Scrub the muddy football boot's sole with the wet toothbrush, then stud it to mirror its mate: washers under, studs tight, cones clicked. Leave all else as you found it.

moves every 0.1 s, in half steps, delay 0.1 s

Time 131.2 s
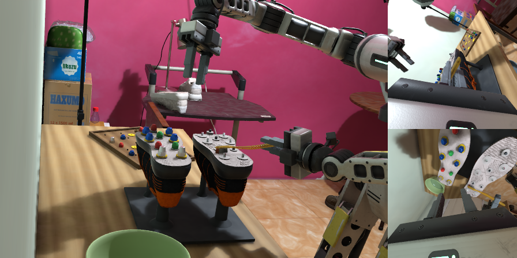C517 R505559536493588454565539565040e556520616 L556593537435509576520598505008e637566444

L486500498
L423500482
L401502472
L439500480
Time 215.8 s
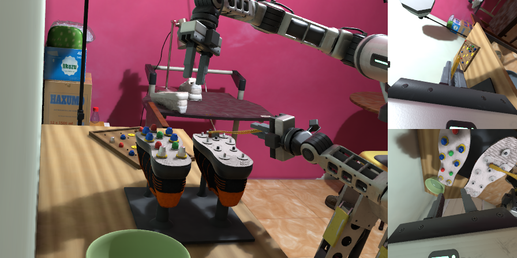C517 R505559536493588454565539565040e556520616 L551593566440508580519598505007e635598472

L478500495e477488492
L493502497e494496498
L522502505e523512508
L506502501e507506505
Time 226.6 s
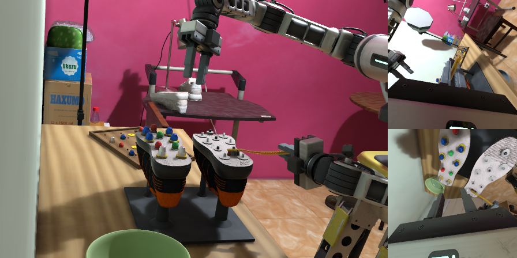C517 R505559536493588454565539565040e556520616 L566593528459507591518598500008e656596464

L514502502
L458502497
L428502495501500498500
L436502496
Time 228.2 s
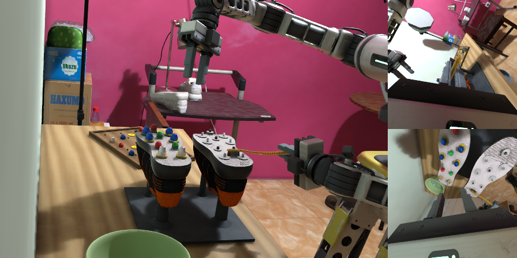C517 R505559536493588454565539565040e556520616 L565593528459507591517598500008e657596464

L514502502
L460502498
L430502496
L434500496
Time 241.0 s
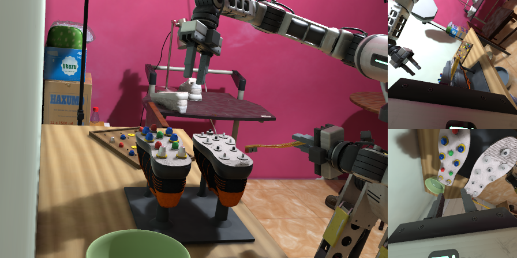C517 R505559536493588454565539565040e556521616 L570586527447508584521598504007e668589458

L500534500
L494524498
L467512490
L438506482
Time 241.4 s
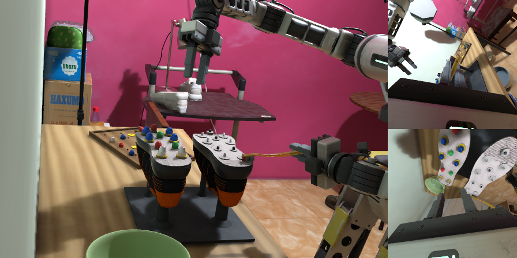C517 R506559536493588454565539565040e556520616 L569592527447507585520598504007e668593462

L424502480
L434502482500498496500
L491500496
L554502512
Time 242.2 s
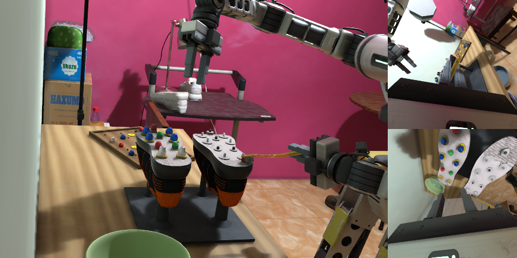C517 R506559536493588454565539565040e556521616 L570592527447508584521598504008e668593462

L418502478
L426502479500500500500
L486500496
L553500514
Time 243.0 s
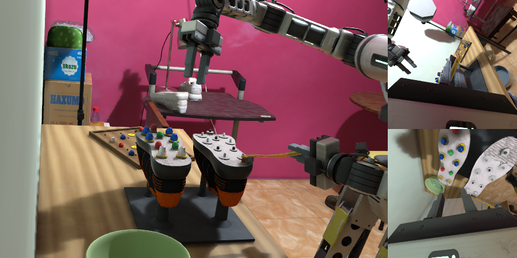C517 R506559536493588454565539565040e556521616 L570592527447507584520598504007e668593462

L418502478
L425500481
L486500496
L551502513e549488488
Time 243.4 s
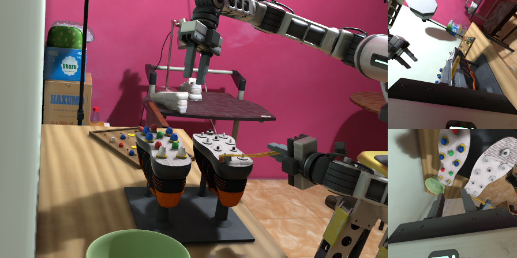C517 R505559536493588454565539565040e556520616 L555592523447507585520598504007e656596464

L584502523
L578500521
L515502505
L451502487
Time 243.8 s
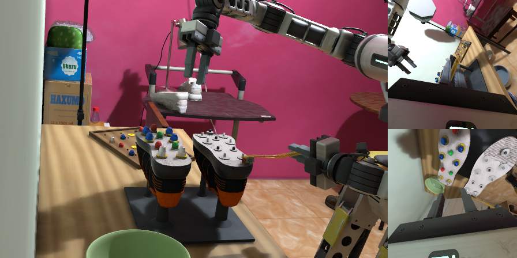C517 R506559536493588454565539565040e556520616 L569592527447508584520598504007e668593462

L418500478
L426500479
L486500496
L553502514
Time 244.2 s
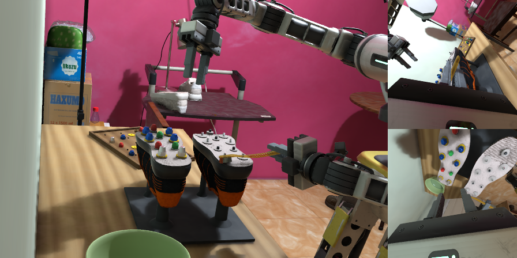C517 R505559536493588454565539565040e556520616 L555592523447507585520598504007e655595463

L586502524
L577502523
L515502505
L452500486
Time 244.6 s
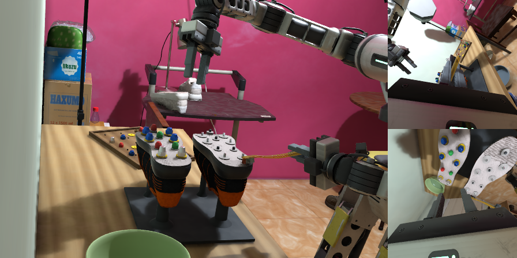C517 R506559536493588454565539565040e556520616 L569593527447507584519598504007e668593462

L420500478
L425502481
L486502496
L553502514
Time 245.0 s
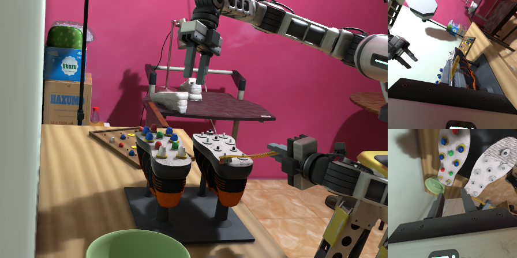C517 R505559536493588454565539565040e556520616 L555592523447507585520598504007e655596464

L582502522
L577500523e566480487
L546500514e539484491
L517500505
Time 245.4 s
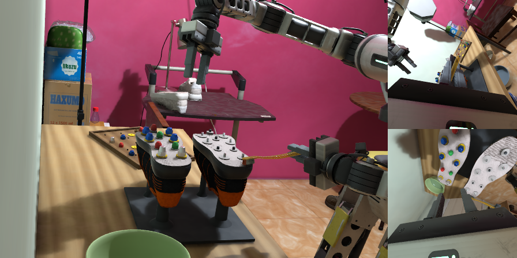C517 R506559536493588454565539565040e556521616 L570593527447508584520598504007e668593462

hold
hold
L502476501
L502454501501504498500
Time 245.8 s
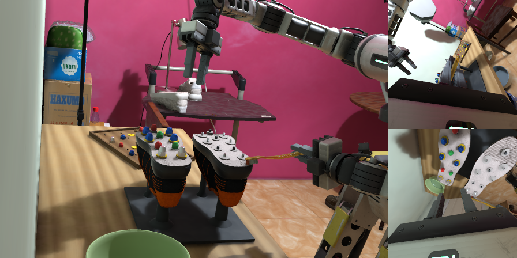C517 R505559536493588454565539565040e556520616 L571592527447507584520598504007e670592462

L498462499502512501500
L497488501504520502500
L499514502504514502500
L502532501
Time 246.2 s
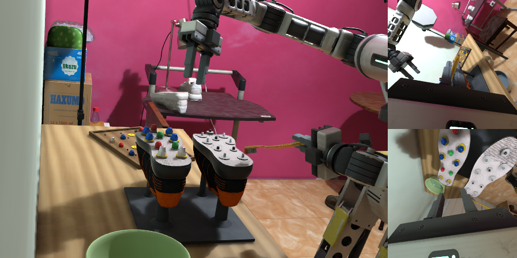C517 R505559536493588454565539565040e556520616 L571586527455506589521598504007e665591459

L502532501
L494524499
L465512491498500499500
L436506481
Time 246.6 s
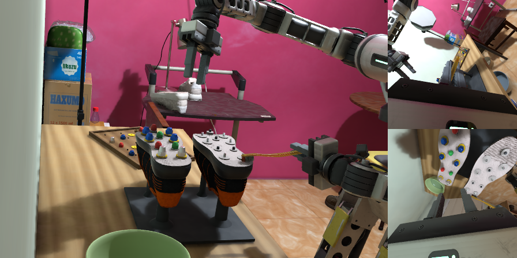C517 R506559536493588454565539565040e556520616 L570592527456505590519598504007e665594462

L424504478
L434502480
L490502498
L553502514
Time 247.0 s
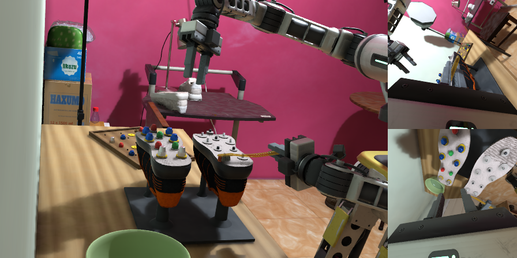C517 R505559536493588454565539565040e556520616 L556592523456505590519598504007e652596464

L586502524
L577500523
L515500505
L452502486
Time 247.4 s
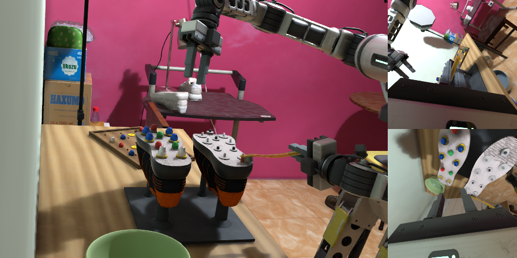C517 R506559536493588454565539565040e556520616 L570592527456506589520598503007e664594462

L418502478
L425502481
L486502496
L553502514
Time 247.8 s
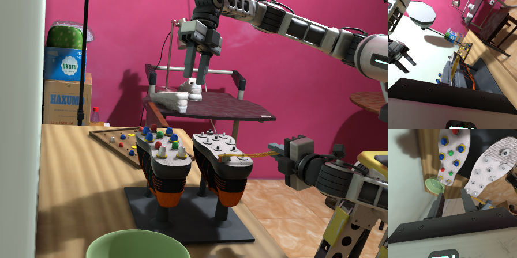C517 R505559536493588454565539565040e556520616 L556592523456506590520598504007e652596464

L586502522e577484483
L578500521
L515500505
L451502487
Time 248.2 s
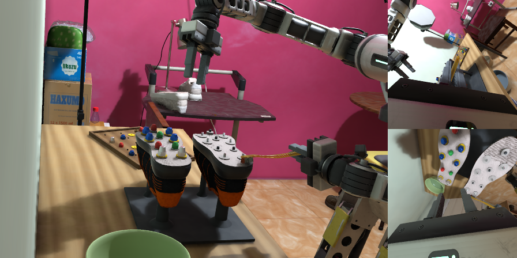C517 R506559536493588454565539565040e556520616 L570592527455506589520598503007e664593462

L420502478
L426500479
L488500497
L553502514
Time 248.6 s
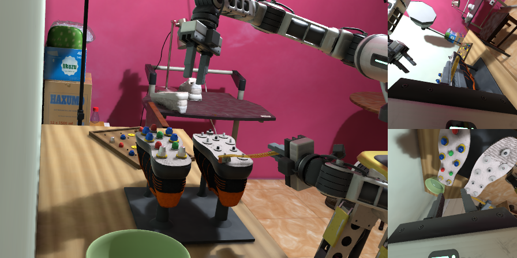C517 R505559536493588454565539565040e556520616 L556592523456506590520598504007e652595463

L586502524
L577500523
L515500505
L451500487
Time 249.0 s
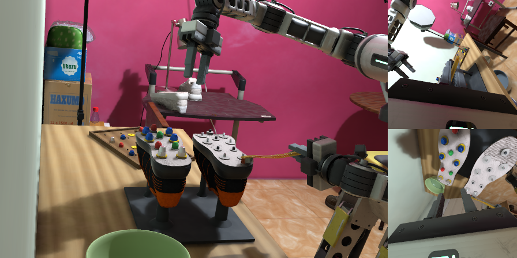C517 R506559536493588454565539565040e556520616 L570592527455506589520598503007e664594462

L420502478
L428502480
L489502495
L551502513
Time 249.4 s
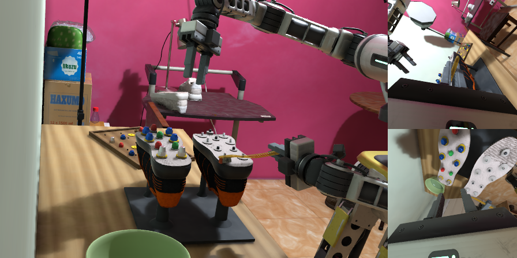C517 R505559536493588454565539565040e556520616 L556592523456506590520598504007e652595464

L580502522
L577500523
L548500514
hold
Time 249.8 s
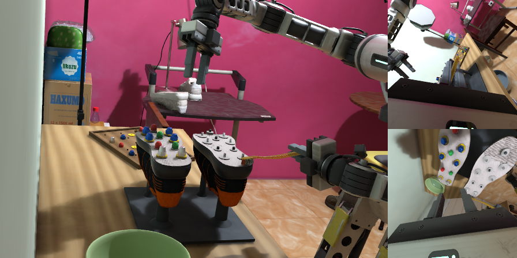C517 R506559536493588454565539565040e556520616 L571592527455506589520598503007e664594462

hold
hold
hold
R500500500500500500490 L500476500502500494500e495484481
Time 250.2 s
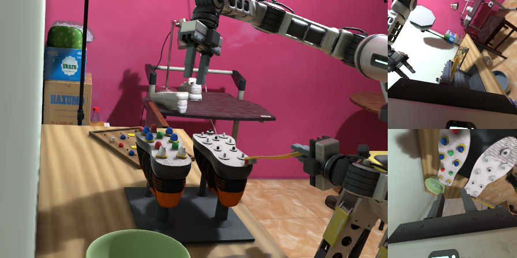C517 R505559536493588454565539565040e556520616 L571592527456506589520598503007e666593462

L494448498504496486500
L478436486509486465500
L464436478517478442500
L454440471522472433500
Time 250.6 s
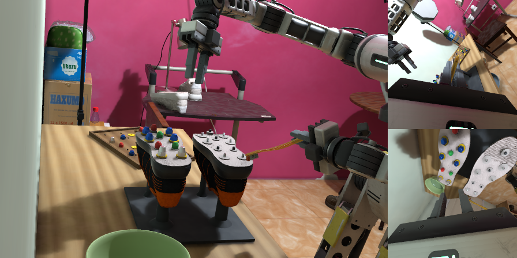C517 R506559536493588454565539565030e556521616 L568582526451511587539592510007e663587455

R501500498499498502500 L449444467524470434500
R512496492496488509500 L449446467527468438500
R524494484490478518500 L449448467528466440500
R536490477485466529500 L451448468530464441500
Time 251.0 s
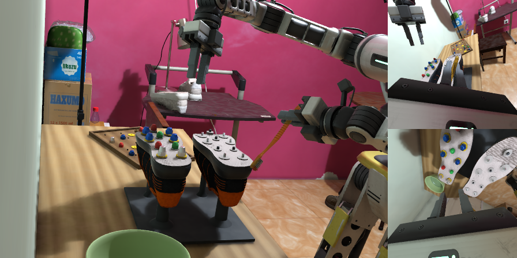C517 R507559534491587451559544568030e556521617 L557570519440522577571559538007e654571443

R546488470484458537500 L449448467531462444500
R553486464482454542500 L449448467533460444500
R553484462482454547500 L448446464536458446500
R554484465483456549500e504504532 L448446464537456449500
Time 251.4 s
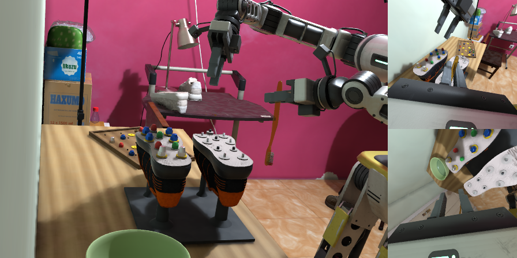C517 R518556527485576437519565574030e556522626 L546558511431533565572515568007e645561440

R554484465484458552500 L450446465537454451500
R554484465485462555500 L453450469537456455500
R554484465487464555500 L456454470534458462500
R554482465489466556500 L466464477527466473500
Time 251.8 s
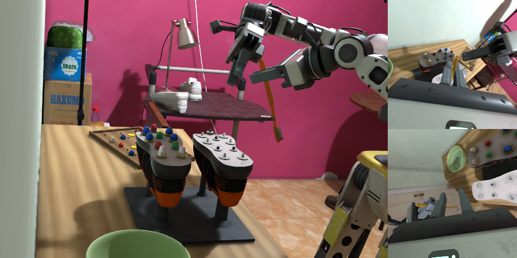C517 R530552520479561423469570564030e556523632 L535547504425542551543472586007e633556442

R554482467488468558500 L479476484519476482500
R551484468489474556500 L489488491511486490500
R545486472490478552500
R536490478493484541500
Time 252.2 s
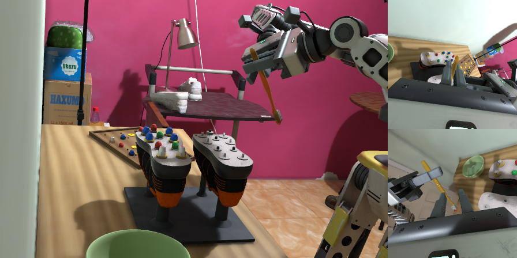C517 R541549512474543414429552547030e556524632 L531542501423546545525457587007e626553443

R523492482494490528500
R505504467497496516500
R489520450
R485520450500500500500
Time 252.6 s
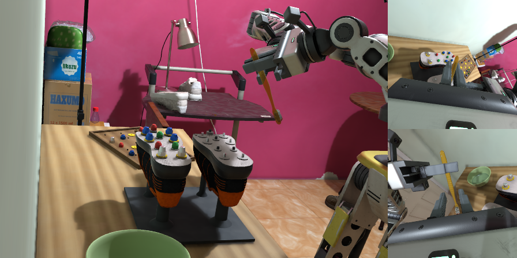C517 R545548508473536411418539541030e555528629 L531542501423545545525458587007e626553443

R489514465
R494508484
hold
hold
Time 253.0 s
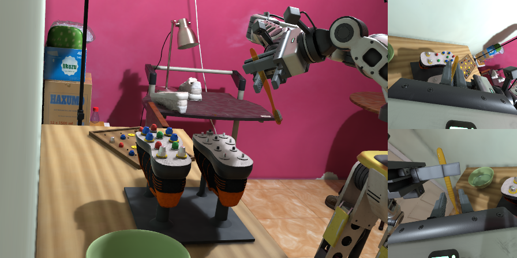C517 R543551499473536411417539541030e554530621 L531542501423545545526458587007e626553443

hold
R500500500500500500470
hold
hold
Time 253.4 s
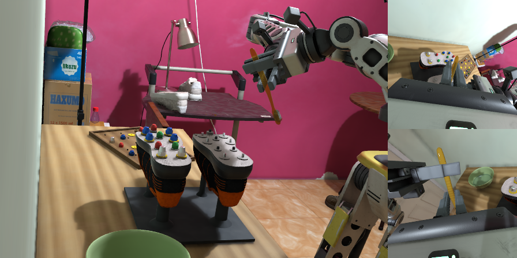C517 R543551499473535410417539540011e554530621 L531542501423545545526458587007e626553443

R497500501
L500498500
hold
hold
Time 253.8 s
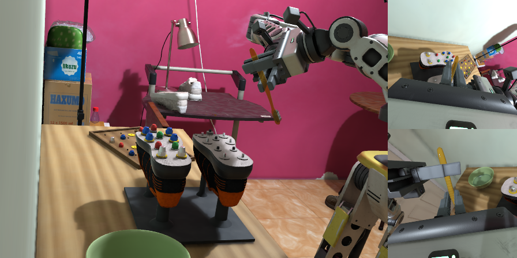C517 R543551499473536411417539540010e554530621 L531542501423545545526458587007e626553444

L502500501500500500523
hold
hold
L501500498
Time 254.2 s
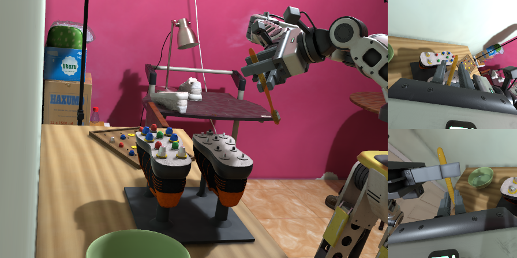C517 R542551500473536411418539541010e554530621 L531542501423545545526458587030e626553444

hold
L502506501496506485500
L507514503490514467500
L512516507487516460500
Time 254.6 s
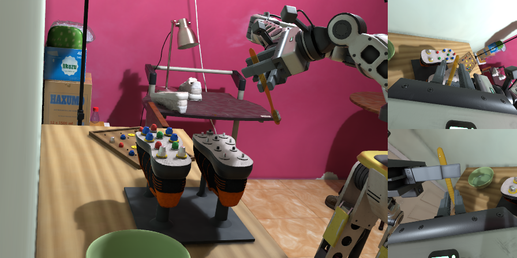C517 R543551499473536411417539541010e554530621 L531543501428552546525458587030e625552444

L514516508488516458500
L509508504493512471500
hold
L503502499
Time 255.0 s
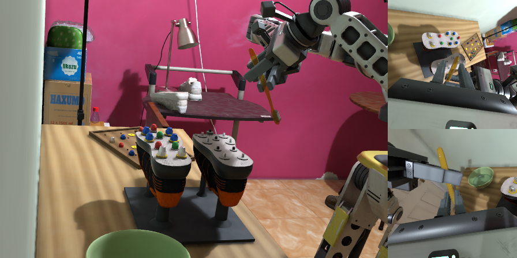C517 R543551500473536411418539541010e554530621 L533545502448571548523457587030e616546448

hold
L500500500500500500470
hold
hold
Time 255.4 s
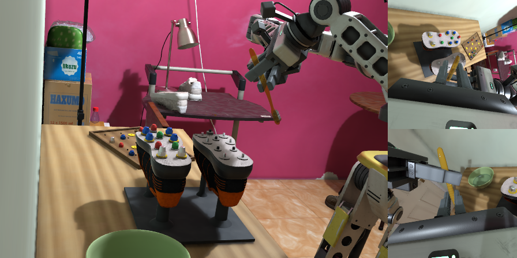C517 R543551499473536411417539541010e554530621 L534546502448571548523458587009e616546448

hold
hold
L499500502
hold
